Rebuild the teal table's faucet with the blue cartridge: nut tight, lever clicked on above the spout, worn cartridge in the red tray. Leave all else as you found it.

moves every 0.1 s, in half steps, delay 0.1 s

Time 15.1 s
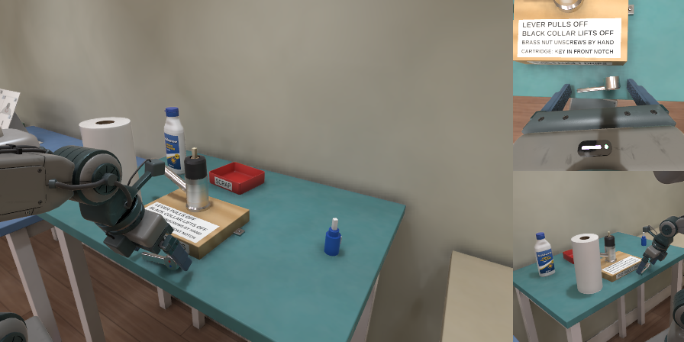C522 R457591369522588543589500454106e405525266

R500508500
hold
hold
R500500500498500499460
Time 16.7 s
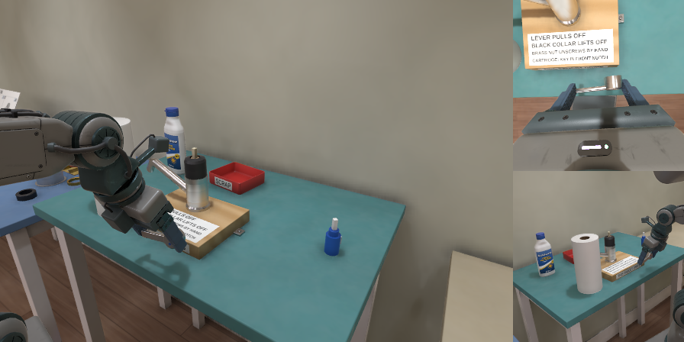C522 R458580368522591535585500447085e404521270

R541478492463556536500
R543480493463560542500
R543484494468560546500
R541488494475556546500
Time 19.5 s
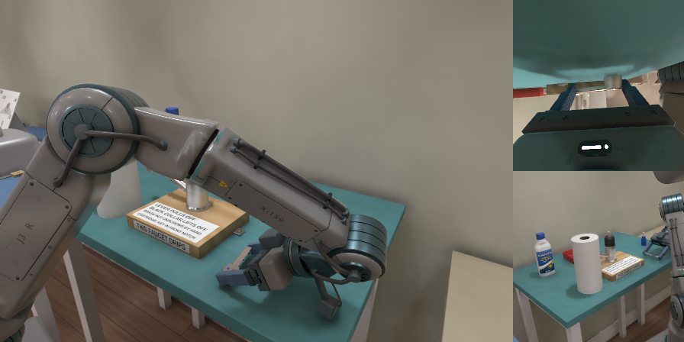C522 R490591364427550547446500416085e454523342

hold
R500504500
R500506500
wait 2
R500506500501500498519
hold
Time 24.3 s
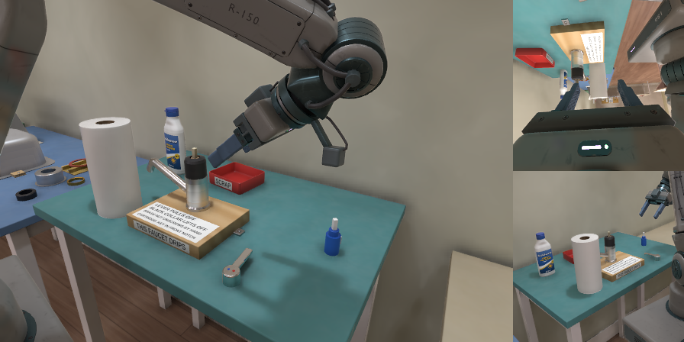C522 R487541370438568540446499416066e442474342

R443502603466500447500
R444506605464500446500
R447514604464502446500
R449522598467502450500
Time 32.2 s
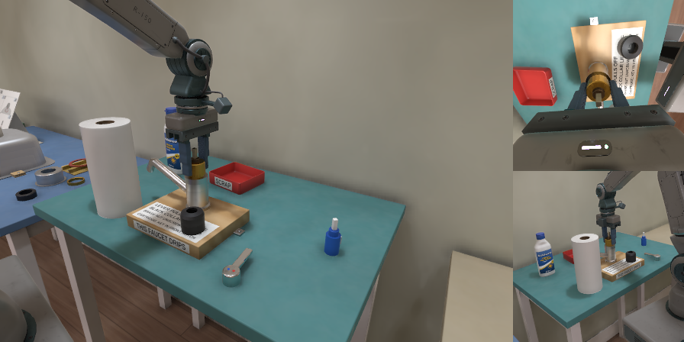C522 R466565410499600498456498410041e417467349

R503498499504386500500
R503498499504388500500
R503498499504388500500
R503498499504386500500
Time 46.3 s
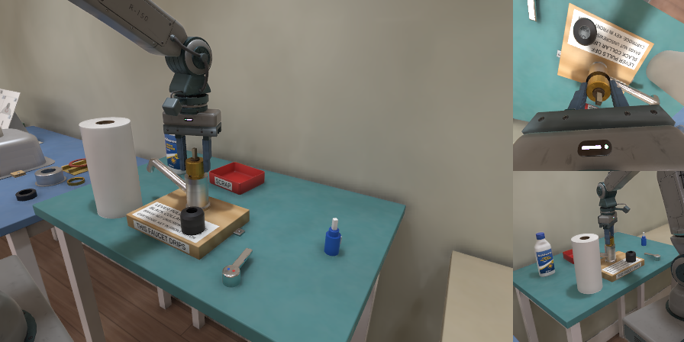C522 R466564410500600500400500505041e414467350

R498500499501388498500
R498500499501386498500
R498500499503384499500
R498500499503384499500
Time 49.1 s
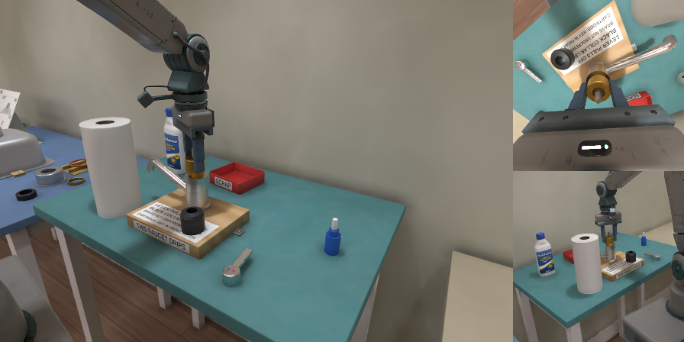C522 R466563410500600500447500585041e421467343

R500486500
R500468500
R498442499
R503428497500504500500
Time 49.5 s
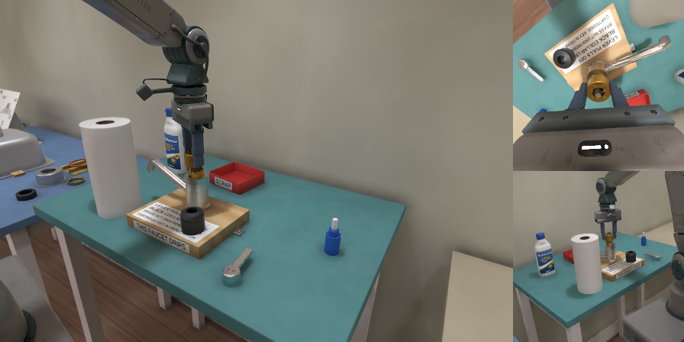C522 R466559410500600500447500585041e420467342

R521444484499526502500
R542476473499550502500
R556514465500568500500
R556540463500576500500
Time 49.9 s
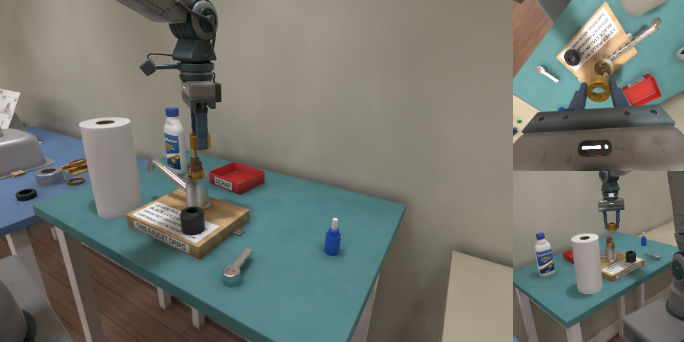C522 R472549406500600500471500596041e418466340

R548558469500578500500
R539570476500578500500
R527576484498576499500
R517578489498574499500
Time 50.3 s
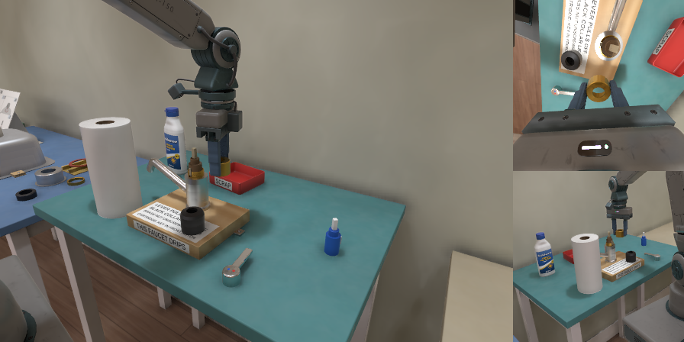C522 R482563399499600500529500596041e424467342

R509576493500570500500
R506568496500562500500
R503558499500538500500
R500550500e524510509
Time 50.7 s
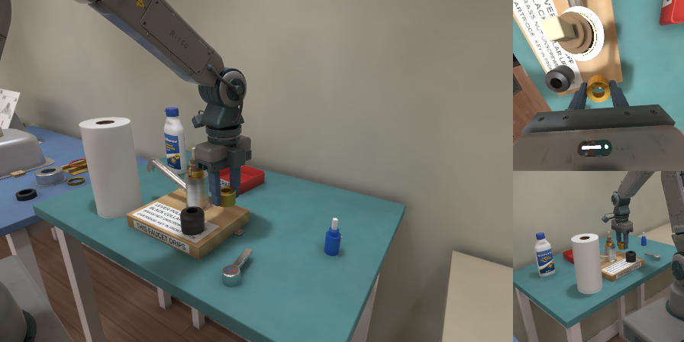C522 R484579398500600500570500571041e430470347

R498536499
R500524500
R500512500
hold
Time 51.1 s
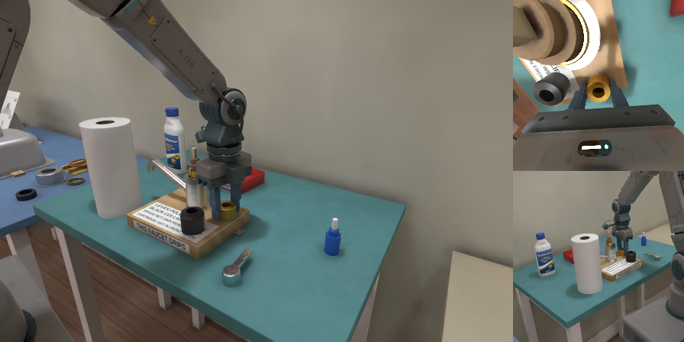C522 R483586398500600500572500570041e434472349

hold
R500502500500500500515
hold
hold
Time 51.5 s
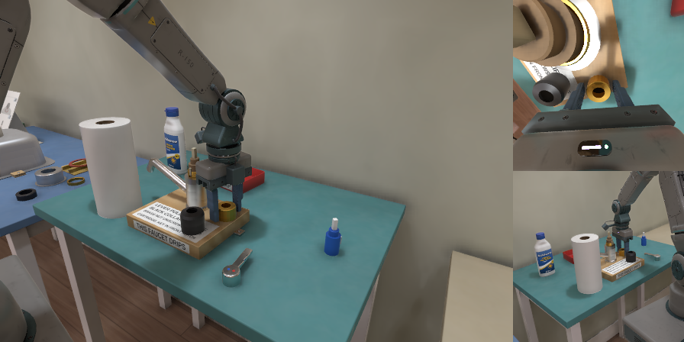C522 R483586398500600500571500570056e434472349

hold
R500494500
R500488500
R500474500
R500456500
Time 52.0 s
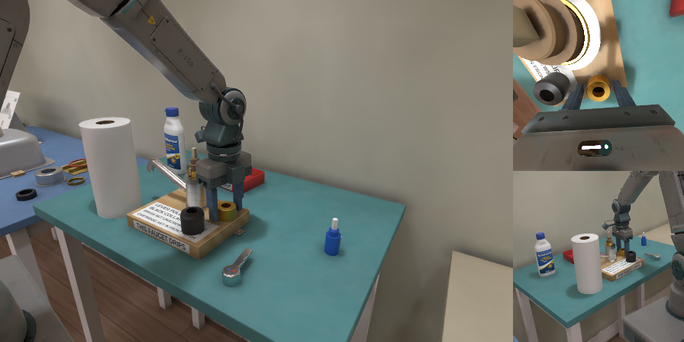C522 R483585398500600500571500570056e434472349

R498440499500516500500
R497428501500544500500
R492414505500568500500
R486402510499584502500
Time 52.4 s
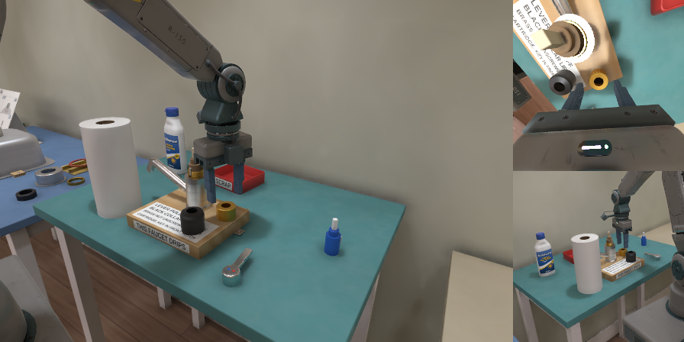C522 R483573398500600500581499558056e428469345

R470398519499596502500
R452402531499602502500
R438434541499600502500
R435486544499594502500
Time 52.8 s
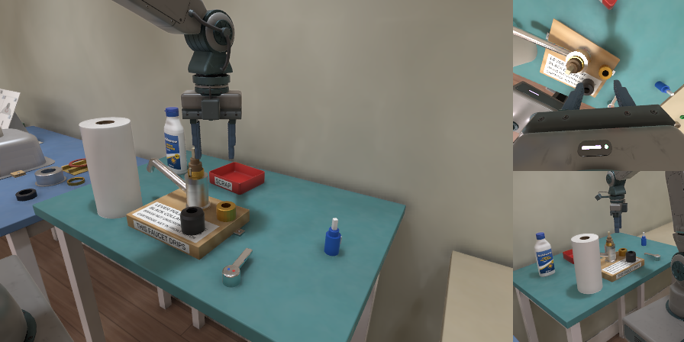C522 R477551402500600500600500493056e418466342

R451530535499572502500
R477550517500534500500
R494544504500508500500
R500522500
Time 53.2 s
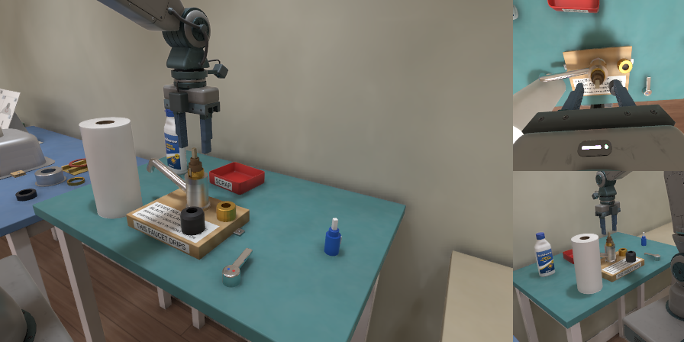C522 R467554410501600500584499445056e416466343

hold
hold
R500500500500500500460
R500500500500500500460
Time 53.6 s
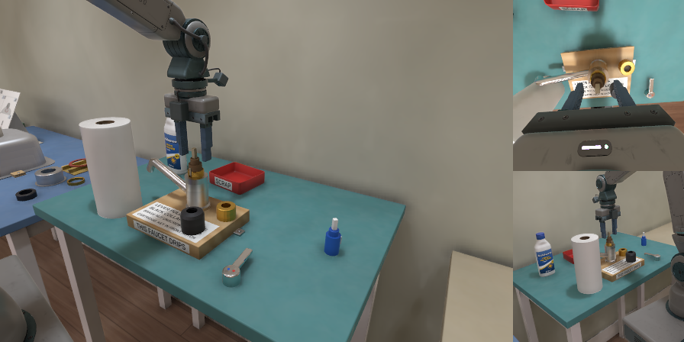C522 R467557410500600500584500445056e416466344

R500500500500500500460
R501500498500500500484
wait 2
R500498500
R500488500
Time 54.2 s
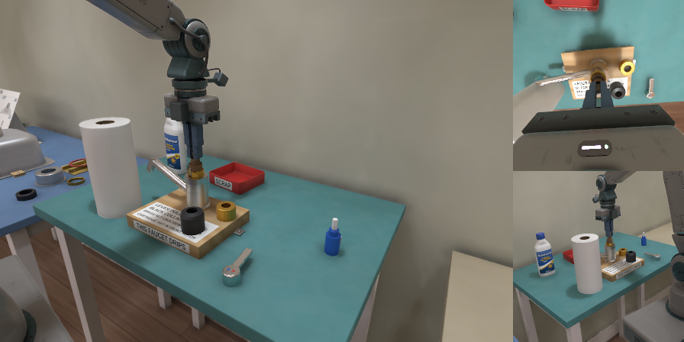C522 R467557410500600500584500445007e416466344

R500474500
R500456500
R502444505500498500500
R511442528500486500500
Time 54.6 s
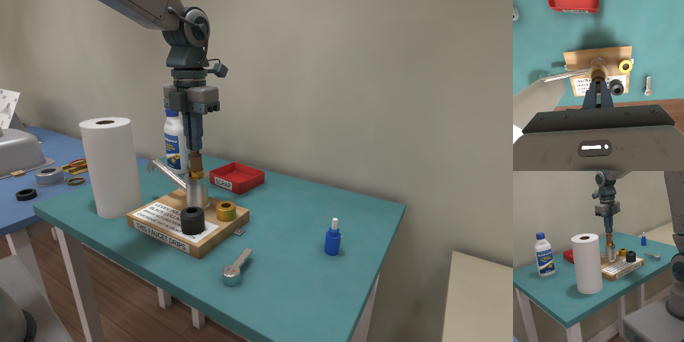C522 R467551410500600500584500445007e415466343

R522448555500470500500
R535468583500460500500
R543490603500454500500
R547508611500452500500
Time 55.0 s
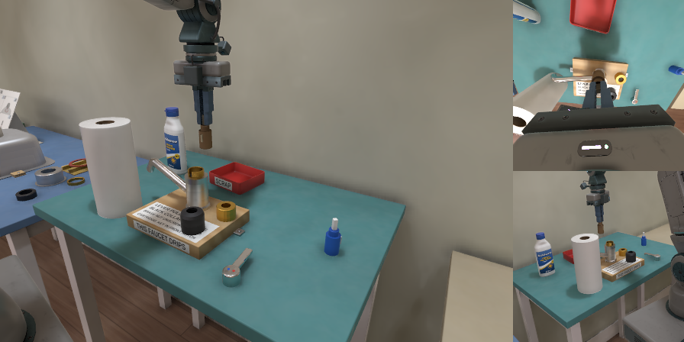C522 R473541423500600500594500466007e421468350

R547520611503454499500
R542534607503454499500
R540552600503452499500
R535574585502452501500
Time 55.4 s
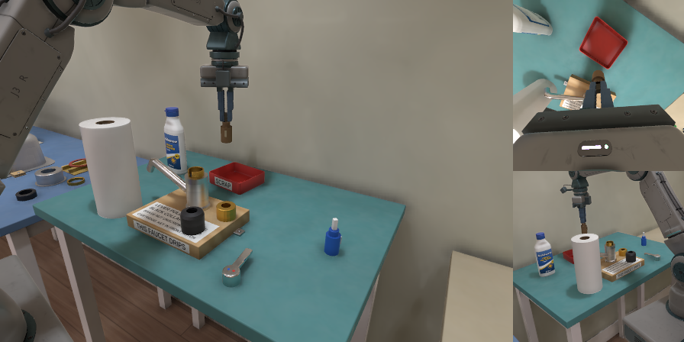C522 R482547447500600500600500501007e435481369

R528584564501456498500
R516574538501466498500
R505552517503478499500
R501526503502490501500
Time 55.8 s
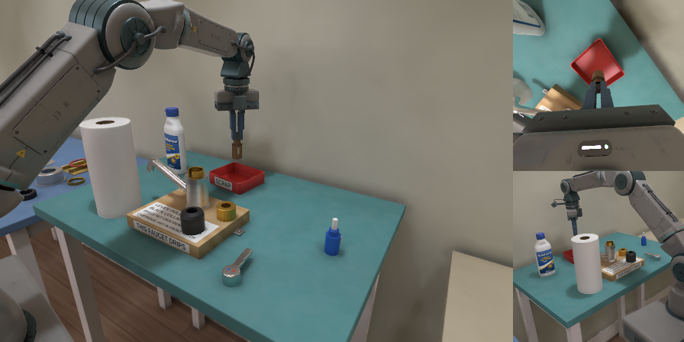C522 R487563459500600500595500530007e444495382

R501508498500496500500
hold
hold
R500516500
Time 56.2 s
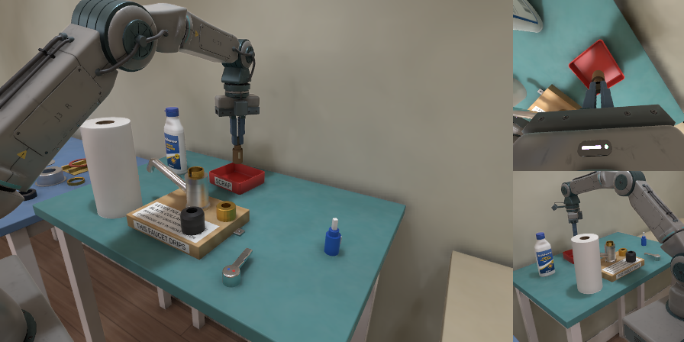C522 R487565459500600500594500533007e445496382

R500538500
R500556500
R500560500
R500548500
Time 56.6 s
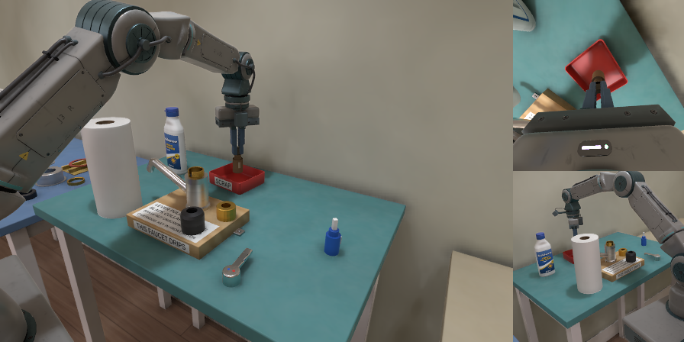C522 R487574459500600500594500533007e446497383

R501532498
R501514498
R500504500
hold
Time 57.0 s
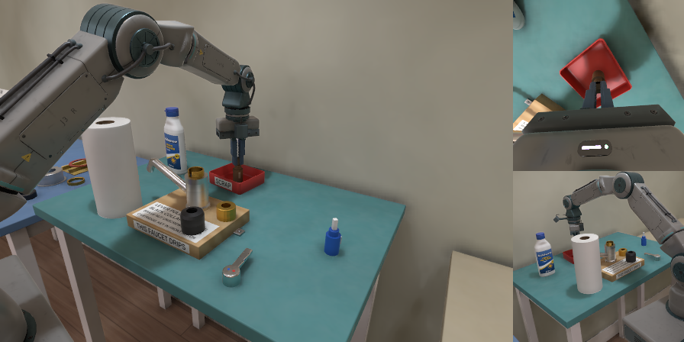C522 R487580459500600500594500533007e447499383

hold
R500502500
R500504500
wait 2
R500502500500500500527
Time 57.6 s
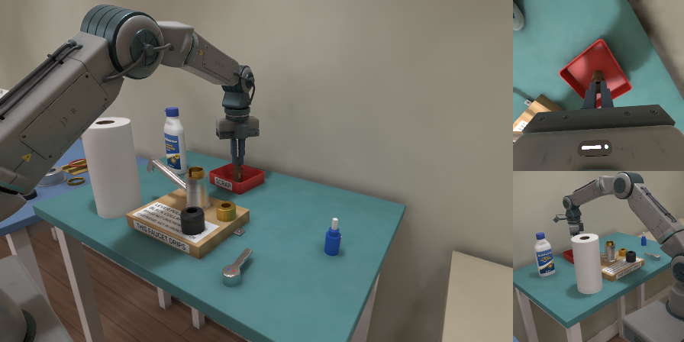C522 R487581459500600500594500533007e447499384

hold
hold
hold
R501484498
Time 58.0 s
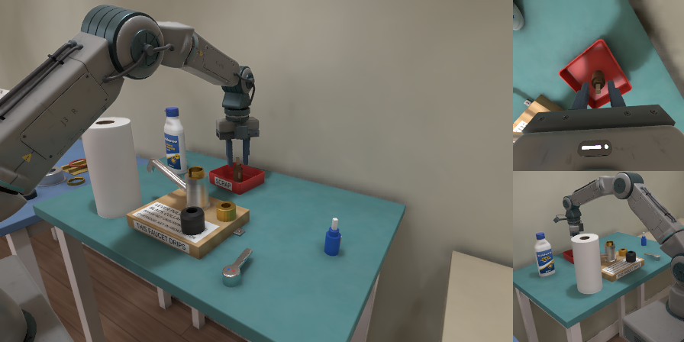C522 R487581459500600500594500533034e447499384

R501456498
R511438483500490500500
R531440452500474500500
R551452421500460500500
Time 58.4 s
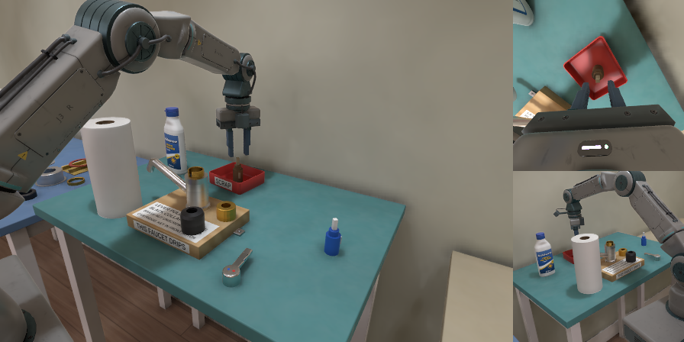C522 R489572456500600500592500539034e446497382

R563468398500450500500
R571480390500446500500
R571486388500448500500
R571492390500448500500
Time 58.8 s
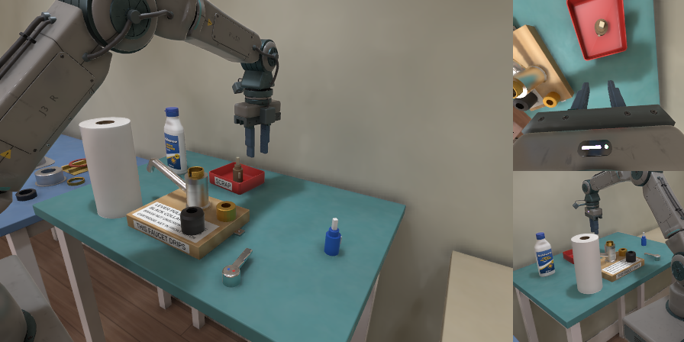C522 R503565434500600500572500569034e450489367

R568496391500448500500
R567498395500450500500
R565500398500452500500
R563504399500454500500
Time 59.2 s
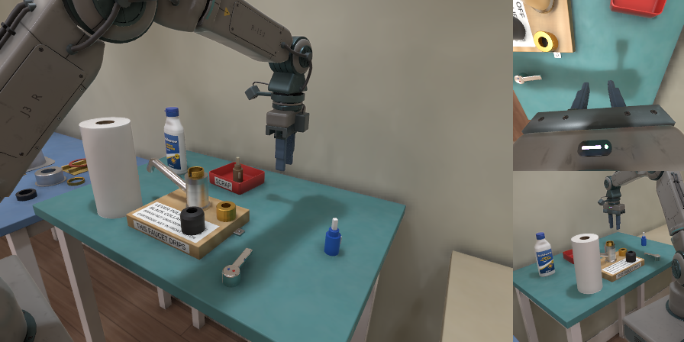C522 R517564411500600500541500591034e455485352

R561508403500456500500
R559510409501456498500
R555514414501458498500
R548516422500462500500
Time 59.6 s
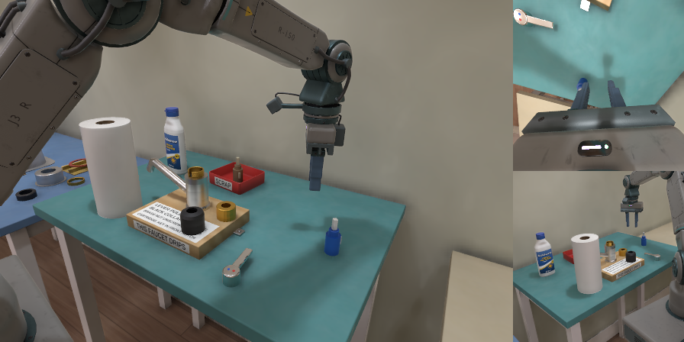C522 R530566390500600501509499600034e460486341

R541520434498468499500
R529522455498478499500
R515518476500486500500
R505512491500492500500
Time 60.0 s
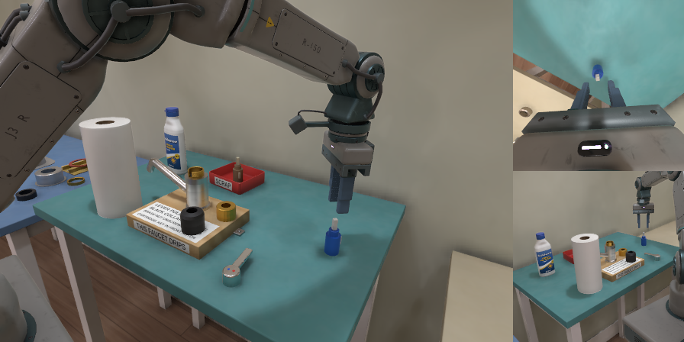C522 R538570378500600500488500599034e464489334

hold
hold
hold
hold
R495518502500496500500
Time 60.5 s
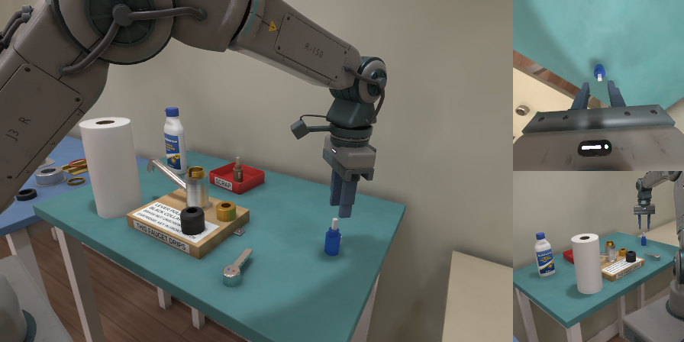C522 R538571377500600500486500599034e465489334

R490536505500492500500
R494544504
R497542501
R501526498
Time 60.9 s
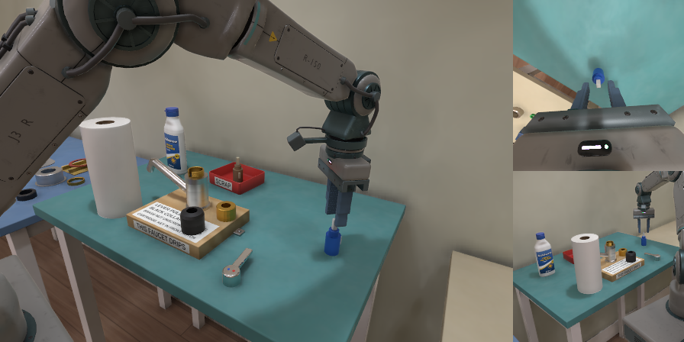C522 R537578378499600500482500598034e466490334

hold
hold
hold
R500500500500498500466
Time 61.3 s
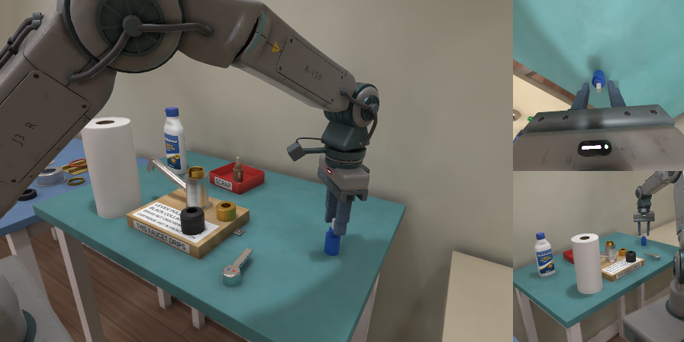C522 R537581378500600500482500598034e467491334

hold
R500500500500500500500
hold
R499498502
R499490502
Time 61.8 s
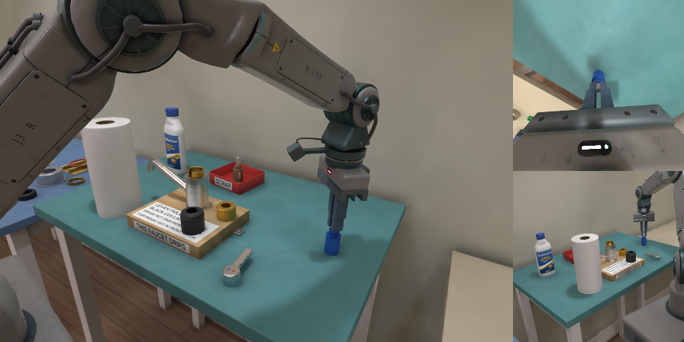C522 R537581378500600500482500598007e467491334

R500476500
R498452499
R497428501500506500500
R485408505500534500500
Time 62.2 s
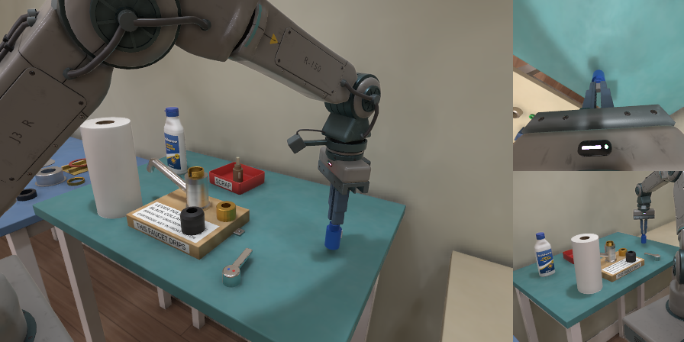C522 R537576378500600500482500598007e466490334

R469398514500568500500
R441402527500586500500
R415414539500594500500
R395430547499598502500
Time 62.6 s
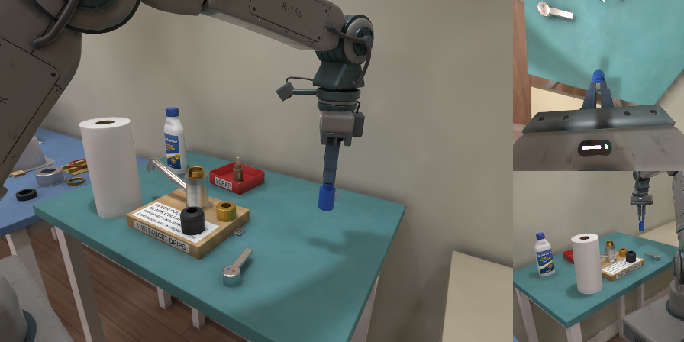C522 R530555381500600500525500597007e455481336

R383446553499602502500
R377462557499604502500
R372474557499604502500
R375484556499602502500
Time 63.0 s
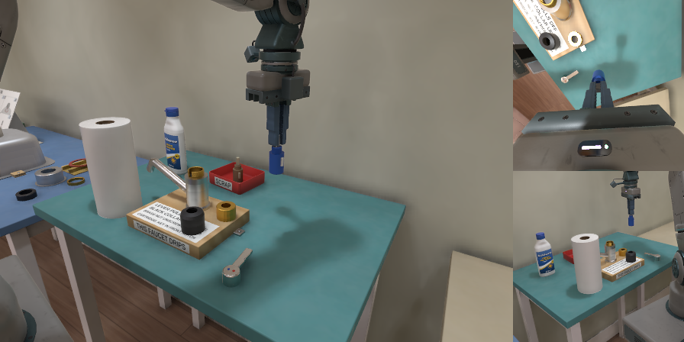C522 R506543392501600500584499554007e435471340

R377494555499600502500
R384504553501594503500
R395514549501588503500
R419524534499572502500
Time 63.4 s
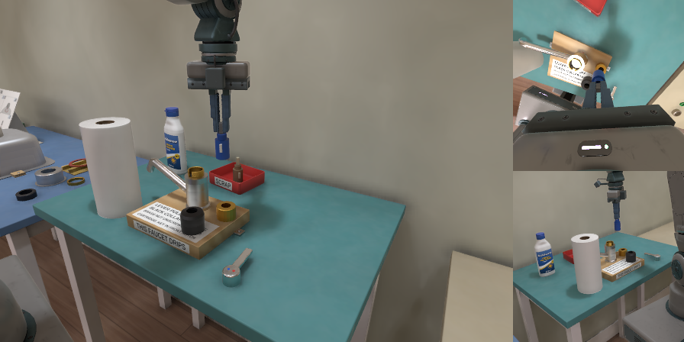C522 R479541404501600500599499483007e420466340

R447530523500552500500
R474526512500528500500
R492518504
hold
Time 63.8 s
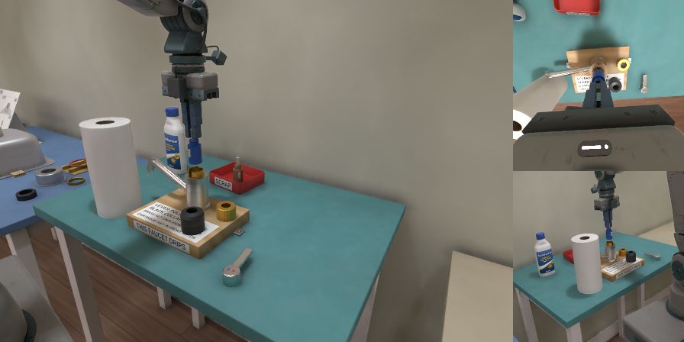C522 R466546410501600500584499446007e416465341

R503502499
hold
hold
R500510500
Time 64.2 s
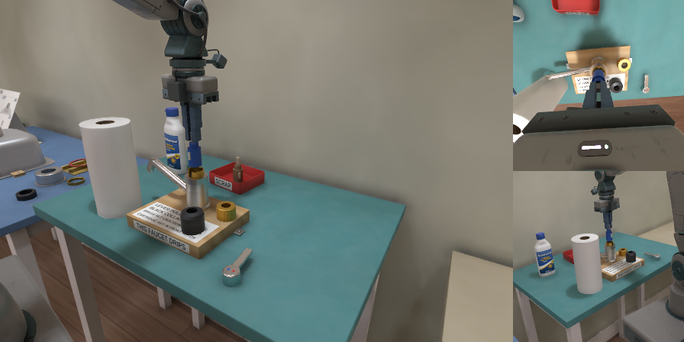C522 R466548410501600500584499446007e416465341

R500522500
R500526500
R501522498
R500514500
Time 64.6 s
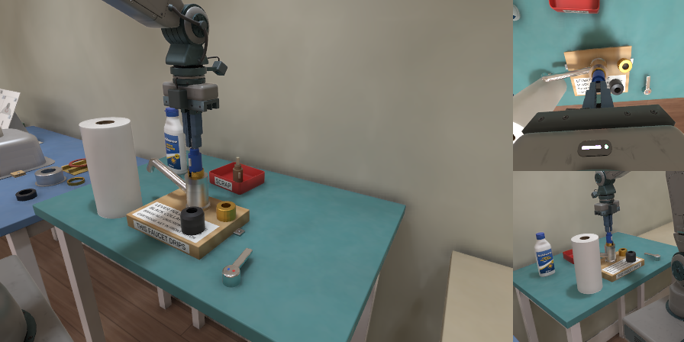C522 R466552410501600500584499446007e417466342

hold
hold
R500508500
R500516500
R500520500
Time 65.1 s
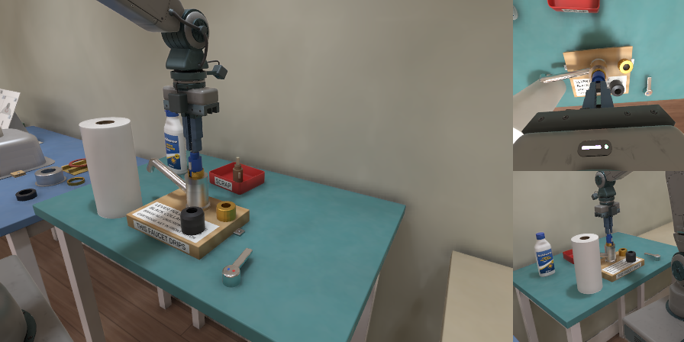C522 R466554410501600500584499446007e418466342

R500520500
R500512500
hold
hold
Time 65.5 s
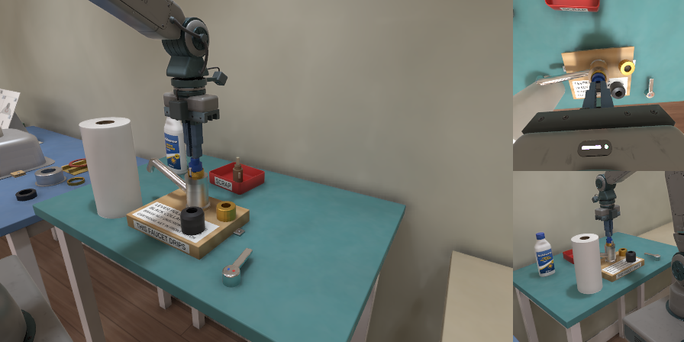C522 R466557410501600500584499446007e418466343

R500504500500502500500
R500502500
hold
R500500500
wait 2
R500500500500500500540
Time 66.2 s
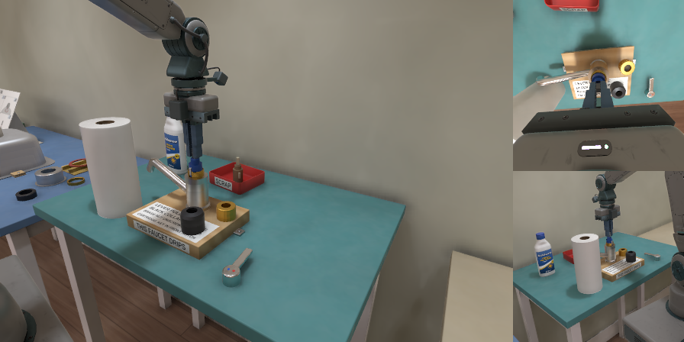C522 R466557410501600500583499445007e418466342

R500500500500500500540
R500500500500500500536
hold
hold
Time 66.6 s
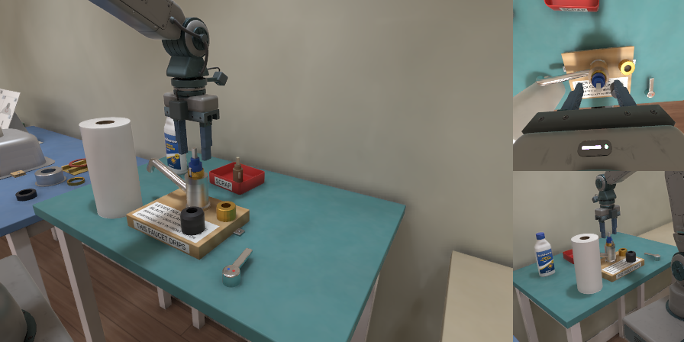C522 R466557410501600500583499445057e418466342

hold
R500486500
R500458500
R514450490500482500500
R540470472500448500500
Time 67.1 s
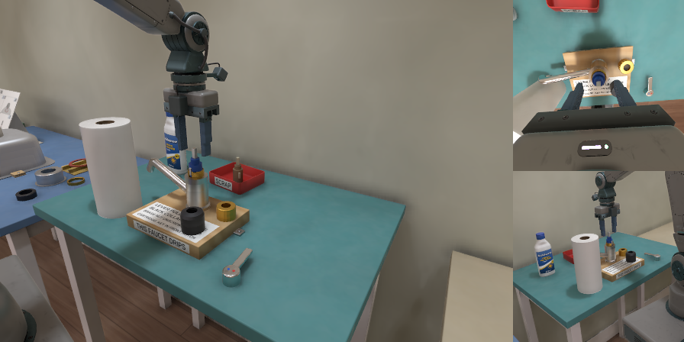C522 R466553410501600500583499445057e417466342

R559506462500422500500
R562542459500410500500
R552568464500406500500
R538582471500408500500e547512500
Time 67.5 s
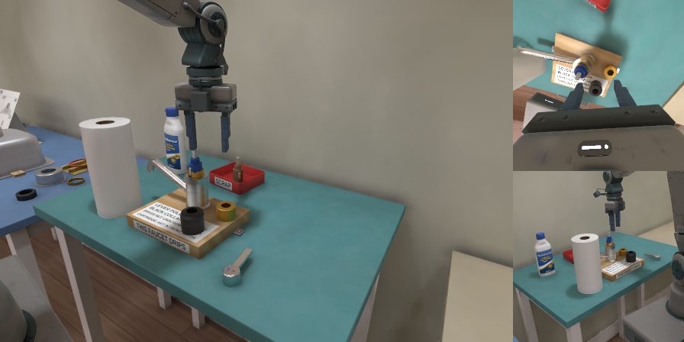C522 R477553403500600500600500493057e421466340

R526582482501414498500
R514578490501422498500
R505564498501438498500
R503542499500460500500
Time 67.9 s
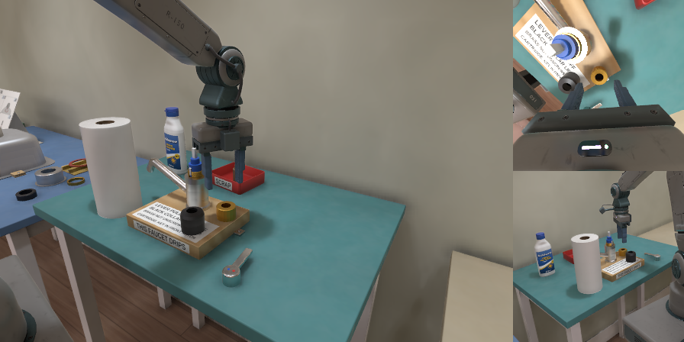C522 R483570398500600500584500554057e430469341

R501520498500480500500
R500506500501492498500
hold
hold
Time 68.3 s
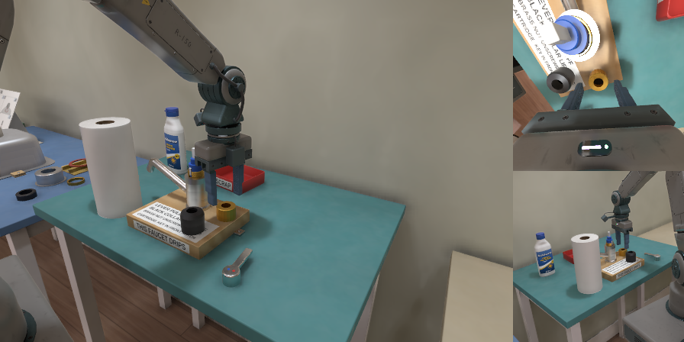C522 R483576398500600500571500570057e434470342

hold
R500520500
R500538500
R502546501
